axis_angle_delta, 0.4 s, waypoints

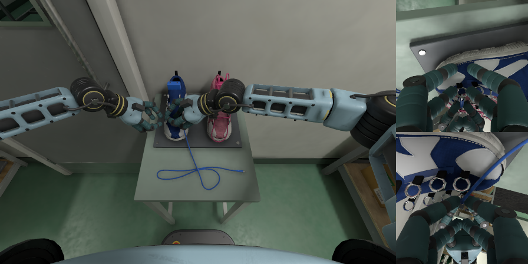R 497 87 937, 20 76 -62, -96 1 -29, 2, tips 18 -9 131, 19 10 131, -19 6 130, -19 -6 130. L 505 151 908, 28 -51 -81, 95 0 32, 12, tips 19 15 131, 19 -14 131, -19 -14 131, -19 14 131. Base. Head 0 55. Camera 141 1 1371, 56 0 -83, 0 -100 0

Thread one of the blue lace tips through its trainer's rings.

right position: 0.1 1.2 -0.5; rotation: -0.83 0.06 0.55 1.0; gripper: 0.0; thumb: 0.0 0.7 -0.3; index: 0.0 -1.2 -0.5; middle: 0.0 -0.7 -0.3; ring: 0.0 0.7 -0.3
left position: 0.3 -0.4 -0.8; rotation: -0.95 0.04 -0.30 3.2; gripper: 1.2; thumb: 0.0 0.0 0.0; index: 0.0 0.0 0.0; middle: 0.0 0.0 0.0; ring: 0.0 0.0 0.0
base: 0.0 0.0 0.0
